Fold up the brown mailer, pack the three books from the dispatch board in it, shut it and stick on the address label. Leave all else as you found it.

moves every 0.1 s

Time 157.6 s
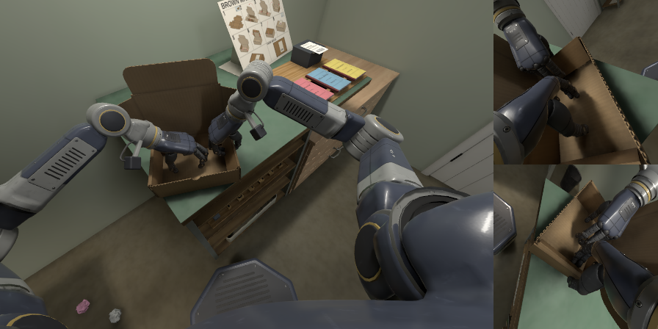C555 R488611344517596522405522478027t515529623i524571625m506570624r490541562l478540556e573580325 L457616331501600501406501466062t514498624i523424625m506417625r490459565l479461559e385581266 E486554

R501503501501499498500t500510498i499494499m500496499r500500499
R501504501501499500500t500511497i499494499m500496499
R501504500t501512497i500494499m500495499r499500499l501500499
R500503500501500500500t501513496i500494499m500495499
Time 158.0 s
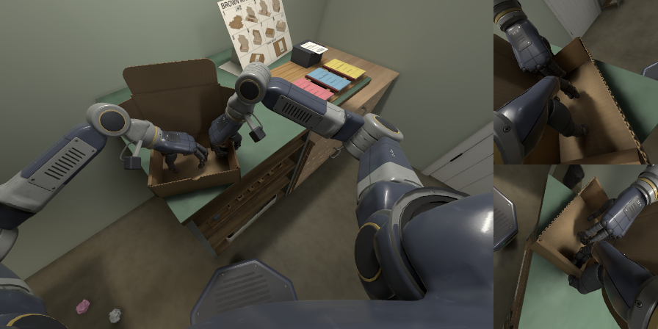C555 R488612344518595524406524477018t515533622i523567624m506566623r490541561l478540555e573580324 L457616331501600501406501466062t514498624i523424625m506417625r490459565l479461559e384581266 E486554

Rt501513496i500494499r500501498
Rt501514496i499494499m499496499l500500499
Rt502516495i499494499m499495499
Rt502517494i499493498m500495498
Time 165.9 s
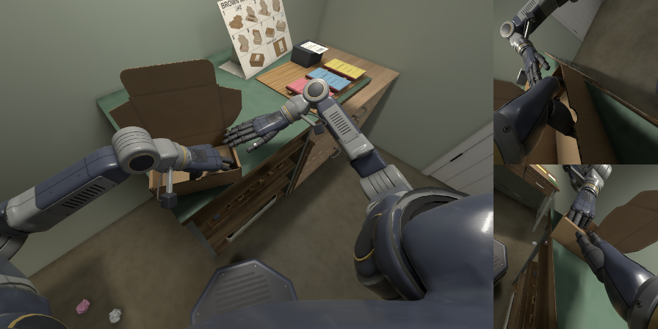C555 R509616347470595491409469471034t555604574i527649589m504658597r482650591l460623585e587602304 L474616322494597524406503466096t516511623i524397625m507389624r490459566l479461560e386583267 E486554

Ri500493509m500495506r501494508 L491498496i500504501m500497499
R501508499i500492510m500495506 L489500496t501500499i500499500m500503500
R500510499i500492511m500495507r501492509 L491505497i499497500m500507502e495500490
R500513499i500491511r501491511 L495508499t502500499i500495499
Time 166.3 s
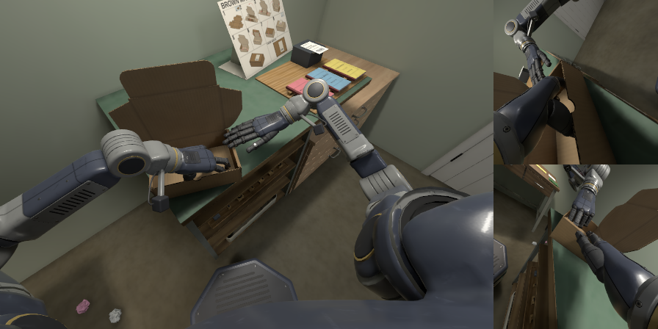C555 R508617347470595492410468471034t555604574i527649590m504657597r482649592l460623585e587602304 L471616321495597524406504465096t517509623i524397625m507389624r490459566l479461560e384583263 E486554

R501516499i500490512m500493508r501491511 L497509500t503500500m500504501
R501518500501500493500i500488514m501491511r501491510 Lt502499500
Rm501490512r501490512 Lt503499501
R501516500i501487515m501491511r501489512 Lt504499501
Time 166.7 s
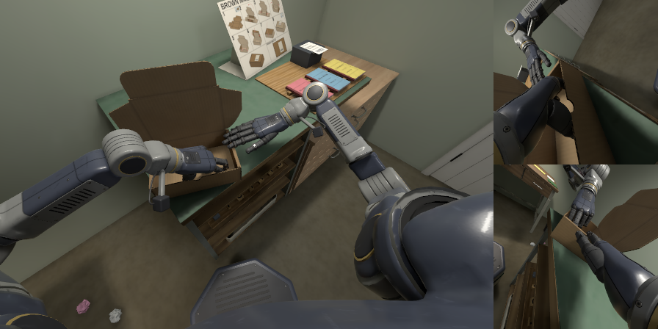C555 R508618348467594492410466472034t555604574i526649590m504658597r482649592l460623585e587603304 L470616321493597523406502465096t517508623i524396625m507393625r490459566l479461560e383582264 E486554

Ri501486516r501489512 Li500498499
Rm501490512r501488513 Lt502499500
Ri501485517m501489513 Li500497499
Ri501484518m501488513r502488513
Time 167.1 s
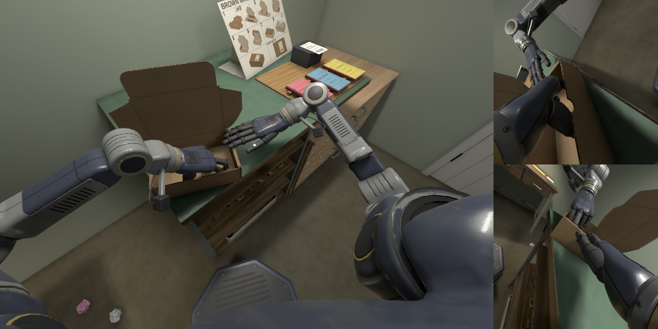C555 R508617348466594492411465472034t555604574i527648591m504657597r482648593l460623585e587604303 L470616321493597523406502465096t517508623i524396625m507393625r490459566l479461560e384582265 E486554

Ri501483518m502488513r502488514
Ri501482519m502488513r502487514
Ri501481519m502487513r502486515 Li500501500
Ri500480520m501487513r502484516
Ri500479520m501487513r502484516
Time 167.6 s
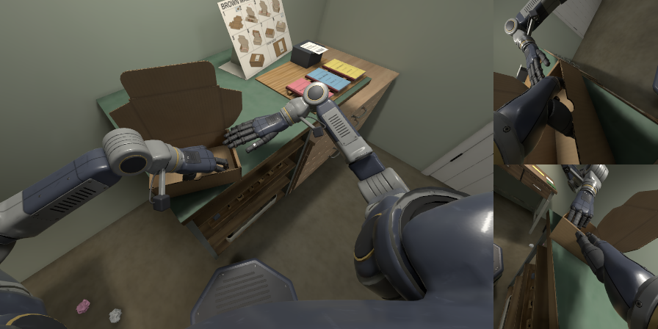C555 R507617348466594492411465472031t555604574i527647593m504654601r482647595l460623585e587604304 L470616321493597523407501464096t517508623i524394624m507393625r490459566l479461560e384582265 E486554

Ri500479520r502484516
R503517500i500479520r502484516
R504509500i500478520r502484515
R504499501r502485514
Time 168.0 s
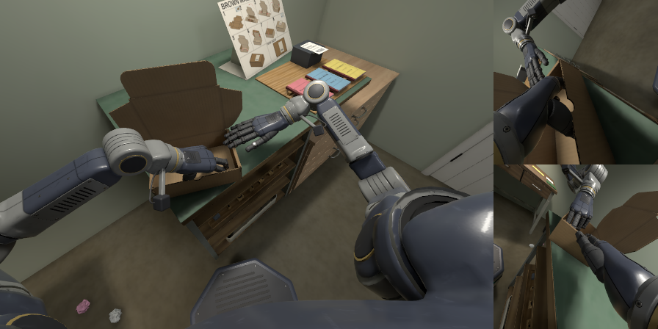C555 R507615347467594491410466472027t555604574i527643598m504649607r482643600l460623585e587603304 L471616321493597523407501464096t517507623i524394624m507393625r490459566l479461560e384582265 E486554

R504491501m501492507r502486513
R505484501501500493500i500480515m501493506r502487511
R507476502499500501500i500485511e505488506
R508471502497500508500i499490507m500507493r501495504e505492502
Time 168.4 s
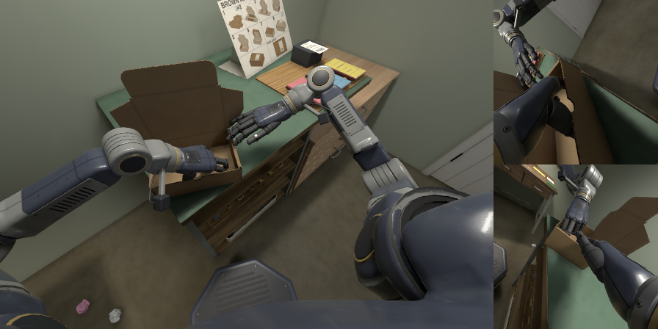C555 R509608347470595491409468472014t555604574i527626612m505641614r484630611l460623585e588598306 L471616321493597523407501464096t517508623i524394624m507393625r490459566l479461560e384581264 E486554

R504479500498500507500i500504497m499509491r499507494
R500491499i500517487m499510491r499512490
Ri500515487m499505495r499511490
Ri500512489m500503497r499508492 L498508499501500498500
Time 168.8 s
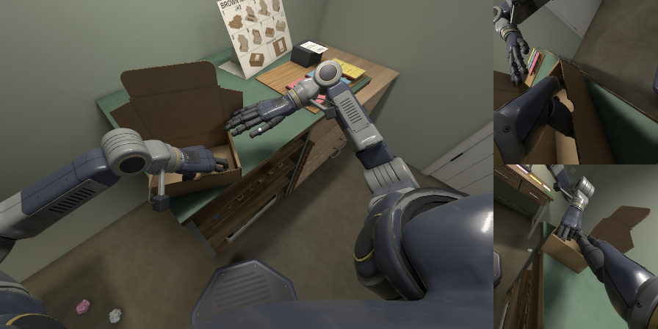C555 R510602347464593489412462473027t555604574i527639601m504652603r483641602l460623585e588598306 L470616321493597523407501464096t517508623i524394624m507393625r490459566l479461560e384582264 E486554

Rr499505495
hold
Ri500500499
Rr500501498
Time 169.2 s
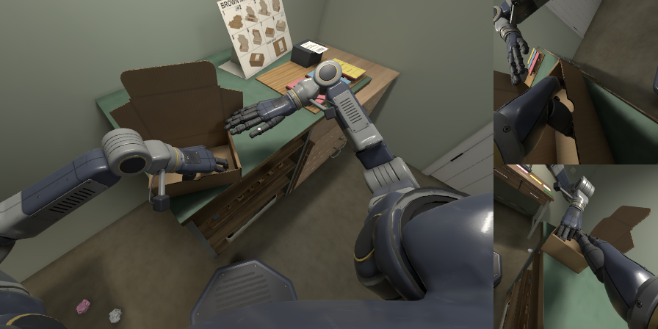C555 R510603347464593489412462473029t555604574i527643598m504653602r482645598l460623585e588598306 L470616321493597523407501464096t516508623i524394624m507393625r490459566l479461560e383582264 E486554

hold
R499500498i500499500
Ri500499500r500501498
Ri500503496r500502497
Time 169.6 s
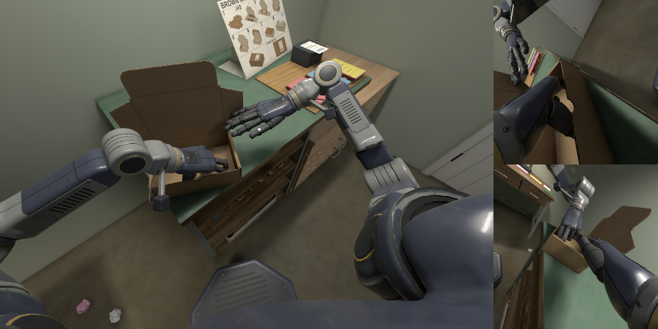C555 R510603347464593489412462473027t555604574i526638603m504653602r483643600l460623585e588598306 L470616321493597523407501464096t516508623i524394624m507393625r490459566l479461560e383582264 E486554

hold
R499500500r500503497 Li500501500
Li500502501
Rr500503497 Li500504501
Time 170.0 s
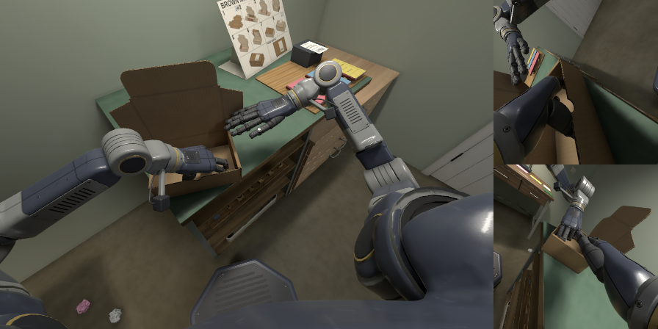C555 R510603347464593489412462473028t555604574i526640601m504653602r483645598l460623585e588598306 L470616321493597523407501464096t516508623i524395624m507393625r490459566l479461560e383582264 E486554

R499500499r500502497 Li500505501
hold
Li500505501
Rr500501498 Li500506502
Rr500501498 Li500507502
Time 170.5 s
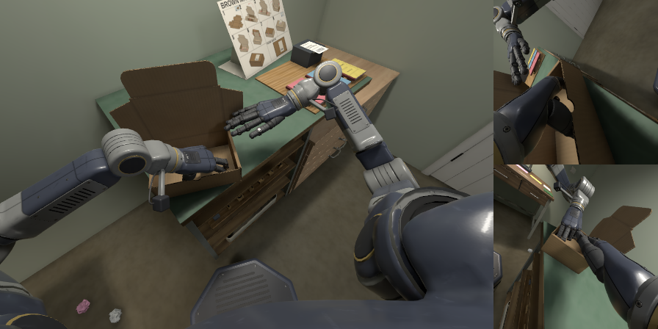C555 R510603347464593489412462473028t555604574i526640601m504653602r483644599l460623585e588598306 L470616321493597523407502464096t516508623i523398625m507393625r490459566l479461560e383582263 E486554

Li500508502
Li500508502
Li499509502
hold
Rr499503497 Li500509502
hold
Rr499503496
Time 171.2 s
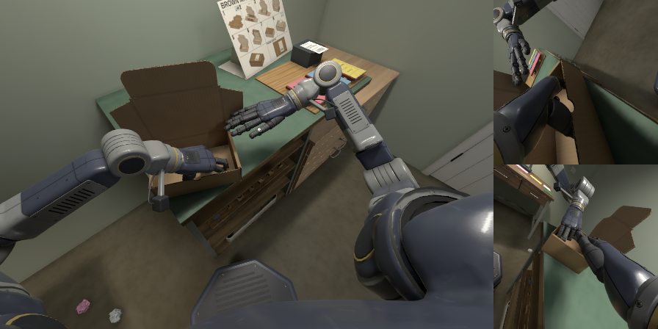C555 R510603347464593489412462473028t555604574i526640601m504653602r482644599l460623585e588598306 L471616321494597523407503465096t516508623i523401626m507393625r490459566l479461560e383582263 E486554

Rr500502497 Li500509502
Rr500500499 Li500508502
hold
Rr500499501 Li501507501
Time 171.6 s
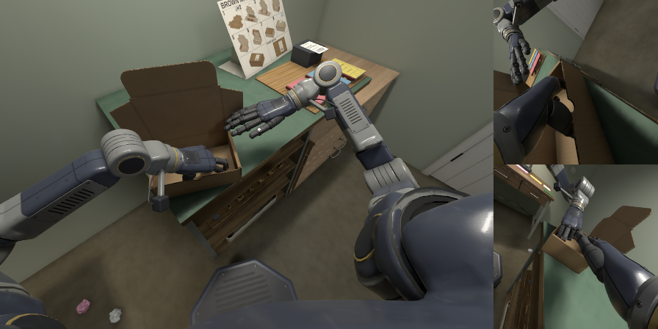C555 R510603347464593489412462473028t555604574i526641601m504653602r482645597l460623585e588598306 L471616321494597523407503464096t516508623i523402626m507393625r490459566l479461560e383582263 E486554

Li501506501
Li501505501
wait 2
Ri500499500 Li501505501
Ri500503496
Li501504500
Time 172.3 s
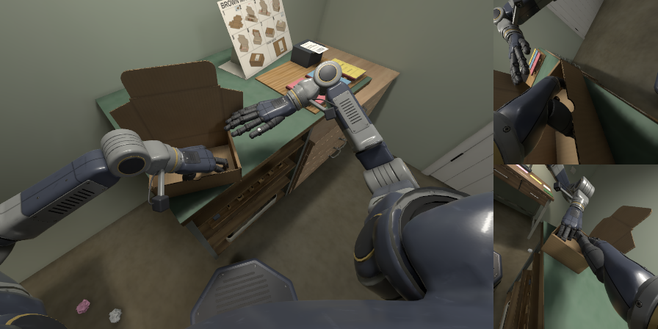C555 R510603347464593489412462473027t555604574i526639602m504653602r482645597l460623585e588598306 L470616321494597523407503464096t516508623i523401626m507393625r490459566l479461560e383582263 E486554

hold
Li501505501
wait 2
Ri500499500 Li500506501
Ri501503496
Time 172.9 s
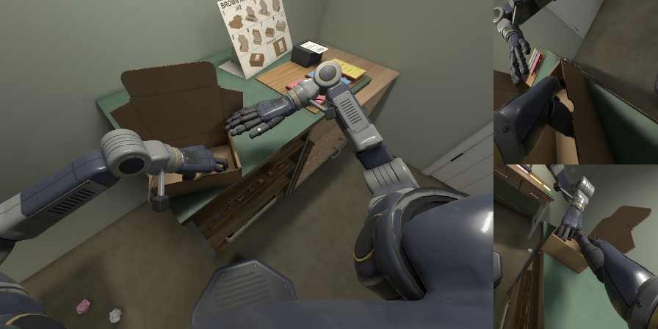C555 R510603347464593489412462473027t555604574i526640601m504653602r482645597l460623585e588598306 L470616321494597523407503464096t516508623i523401626m507393625r490459566l479461560e383582263 E486554

Li500507501
Li501507502
Li501508502
Ri500503496
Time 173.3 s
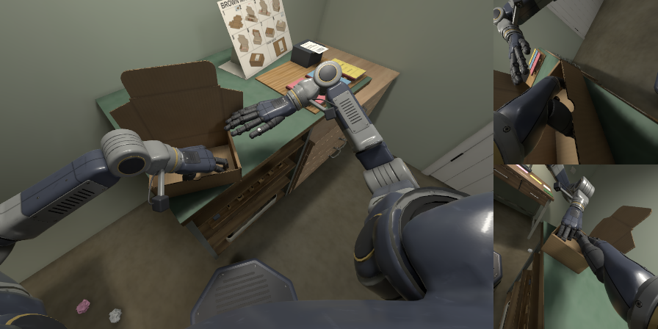C555 R510603347464593489412462473028t555604574i527641600m504653602r482645597l460623585e588598306 L470616321494597523407503464096t516508623i523401626m507393625r490459566l479461560e383582263 E486554

Ri500499500
Ri500503496
hold
hold
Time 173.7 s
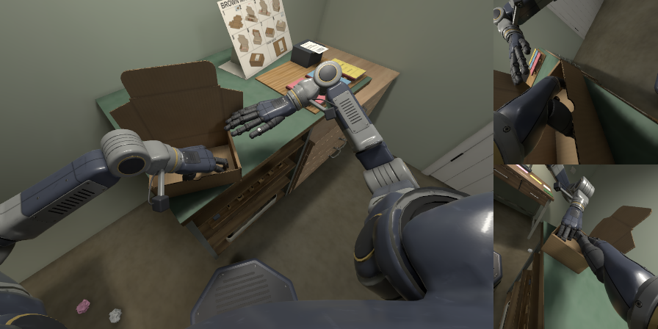C555 R510603347464593489412462473028t555604574i526641600m504653602r482645597l460623585e588598306 L470616321494597523407503464096t516508623i523401626m507393625r490459566l479461560e383582263 E486554

hold
Ri500503497l500502498 Li501507501
Rt510495502i500502497
Rt528470514i498498502m500496503r501499501
Rt526436530i496491506m500491504r502495504l503501499 Li500509502
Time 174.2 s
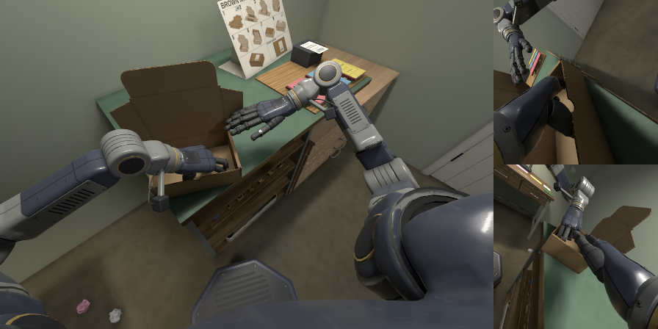C555 R510603347464593489412462473032t561601575i526642598m504653602r482645597l460624585e588598306 L470616321494597523407503464096t516508623i523401626m507393625r490459566l479461560e383582263 E486554

Rt497408538i495489507m500481505r504493505l506501499
Rt452399525i497492505m500483503r504488505l508501499
Rt438425506i498496502r503492503l506501498 Li500507501
Rt454455491m500496499
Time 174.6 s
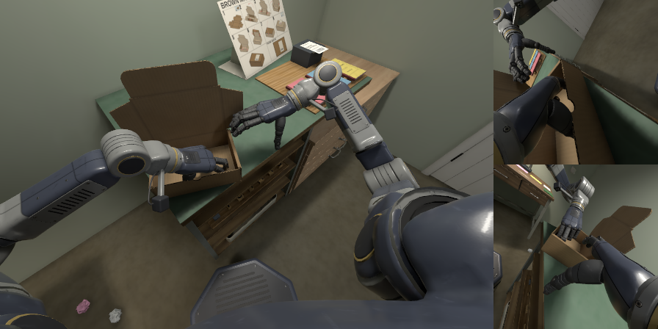C555 R510603347464593489412462473096t540484617i521631607m504632609r487632604l468624585e588598306 L471616321494597523407503464096t516508623i523402626m507393625r490459566l479461560e383582263 E486554

Rt477479489r501499500 Li501506501
Rt491491492r500499500 Li501508501
Li501508502
Rt498499498
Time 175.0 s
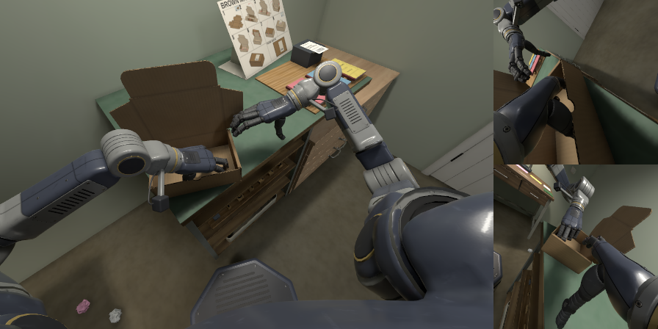C555 R510603347464593489412462473096t517464607i521630607m505630608r488631604l470623586e588598306 L471616321494597523407503464096t516508623i523402626m507393625r490459566l479461560e383582263 E486554

hold
R499499500t499500500 L497507499i501506501
R499494500e499495500 L497503499e500501495
R499487499e499487500 L498495499i501505500e500493495
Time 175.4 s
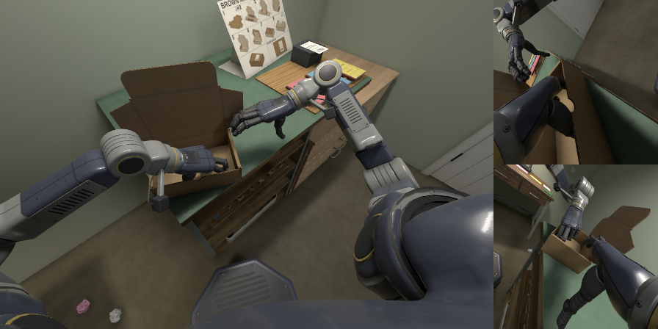C555 R510602347464593489412462473096t515464606i521630607m505630608r487631604l470623586e588598306 L470617321494597523407503464095t517508623i524402626m507393625r490459566l479461560e383583262 E486554

R499480498e500480500 L498485499i500504500e500484496
R500475498e500477501 L499476499t498502501i500495499e499478499
R501472498e500476502 L500472498t497504500i500491499e500477501
R500476499e499478501 L501476499t497504500i500492499e500478501
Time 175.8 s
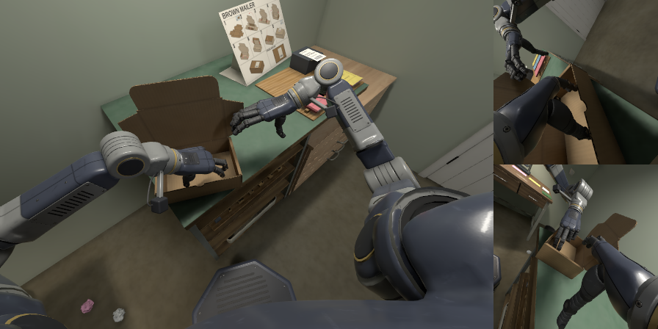C555 R510601347464593489411462473096t515464606i521630607m505630608r487631604l470623586e589597306 L470616321494597523407503465096t517510624i524401626m507393625r490459566l479461560e383583262 E486554

R500479499e499479501 L501478499i500493498e500478501
R500480499e499480500 L500480499e500480500
R500479499e499479500 L500479499e500480500
R500478499e499478501 L500478499e500479500
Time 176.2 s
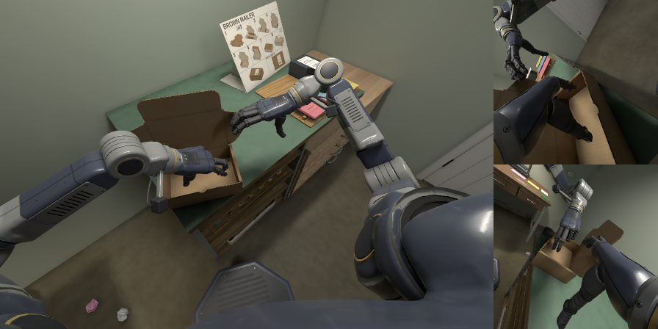C555 R510601347464593489412462473096t515464606i521630607m505630608r487631604l470623586e588597306 L470616320495597524407503465096t515512623i524396625m507393625r490459566l479461560e383583262 E486554

R500479499e500479500 L500479499e500479500
R500481499e500480500 L500481499e500480500
R500484499e499482499 L500484499e501483499
R500490499e499487498 L500490499e501488498
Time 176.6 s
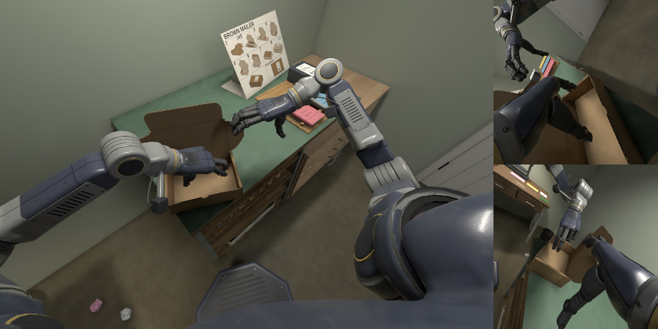C555 R510602347464593489412462473096t515464606i521630607m505630608r487631604l470623586e588598306 L470617320494597524407503465096t515512623i524396625m507393625r490459566l479461560e384583261 E486554

Re500494499
hold
hold
hold
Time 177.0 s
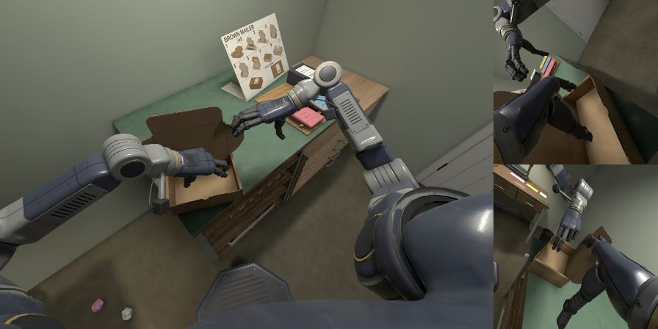C555 R510603347464593489412462473096t515464606i521630607m505630608r487631604l470623586e589598306 L470618320494597524407503465096t515512623i524396625m507393625r490459566l479461560e384584261 E486554

L500499499
R506500491501502497500t500506506i500492507m499493507r500493506l502492508 L499499499499497499500t500489501i500507500m500508500
R519503475502505491500t500512510i500488510m499488510r500488510l502490510 L496498498498490497500t500484501i500512500m500513500
R530505463503508485500i500488510m500489510r500488510l501494505 L495497496497484496500i500511500m500513500
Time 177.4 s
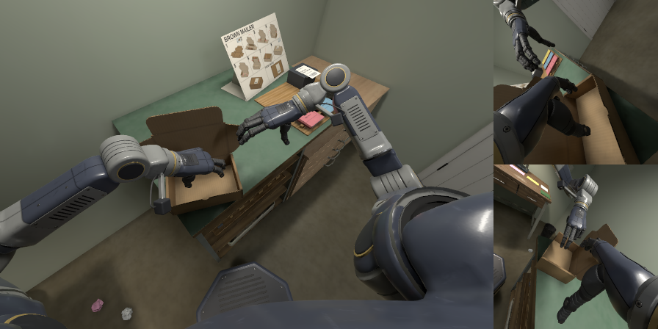C555 R516604340472596493407471477096t515472614i521621615m504622616r487622612l472613596e592599301 L469618320495598521411505455079t516499624i524406625m507403625r490459566l479461560e384585260 E486554

R533505458503509483500t500509506i500494504m500495504r500495504l500498502e527501469 L495496496497482496500t500488500i500511500m500513500
R532505459503509484500t500506503i500495503m500495503r500495503e526498469 L495496497496482496500t499486500i500512500m500512500
R532506460503509484500t500501501i500496502m500498501 L495496498496483495500t500486500i500512500m500512500
R526505468502507486500t500493495i501498501m500497501 L494497498497483495500t500488500i500512500m500512500
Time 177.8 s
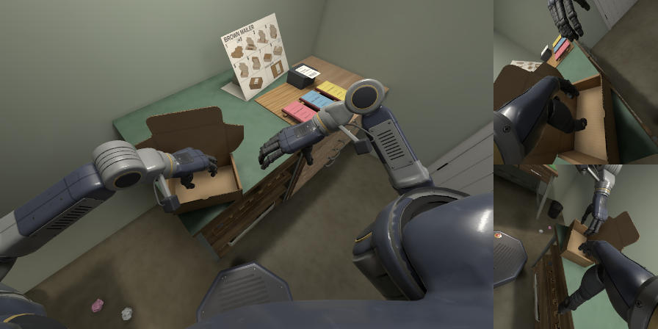C555 R530607323496600500401496490096t515478618i521614619m504616619r487616616l472612596e603600287 L467616319498599514426508433049t515484624i524420625m507419625r490459566l479461560e383587258 E486554

R513502484500504493500t500498499m500499501 L494497497497482496500t500491500i500511500m500512500
Rt500505502m500499500 L495498497497482496500t500500499i500501500m500501500
Rt500513506i500494503m500497501 L496499496497482496500t501489498i499506499m500505499r500500498l500500498e502504500
Rt500501500i500500501m500500501 L496499496498482497500t500498500i500503500m500504500r500501500l501500500
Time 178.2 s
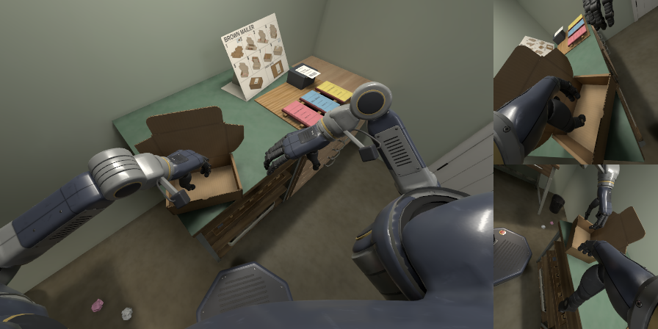C555 R533607321499600500400499492096t515483620i521612620m504614620r487615616l472613596e605599284 L465616318501600509448508415033t516475623i523428625m507426625r490459565l478461559e384590256 E486554

R500499498t500501500i500501499m500501500 L497500495498482498500t500491499i499507499m499506499r500500499l500500499
R500499498t500496499i500503499m500501500 L498501494498482498500t499503501i500501500m500501500r500500501l500500501
Rt500498499 L498502494499482498500t500495499i500503499m500503499
L499503493500482499500t500504501i501498501m500500501
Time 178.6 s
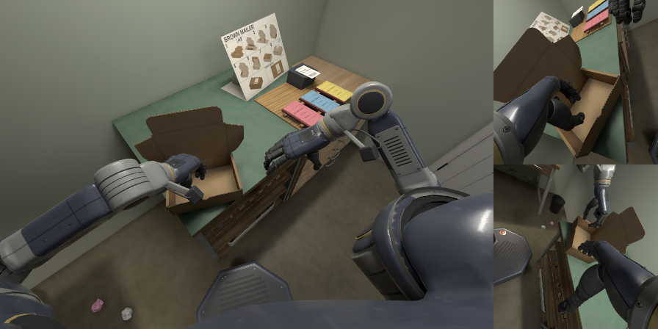C555 R533607321499600500400499492096t515479618i521615619m504615620r487615616l472613596e605599285 L464616316502600508470508405027t515473624i523432625m506430624r490460566l478461559e387594258 E486554

L500504493500482500500
L501505493500482500500
L501505493500482500500
L501505492500482500500e515506516
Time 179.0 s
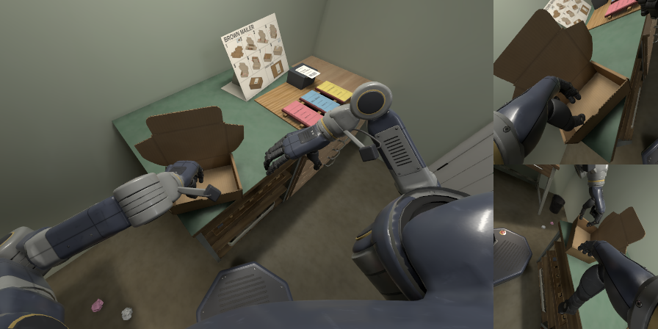C555 R532607321499600500400499492096t515479618i521614619m504615620r487615616l472613596e605599285 L464618313500600508498508400031t515476624i524430626m506430625r490460566l478461560e392598263 E486554

L500506492500482500500e516505516
L500511493501483501500
L500521494500487501500
L500533496500492500500
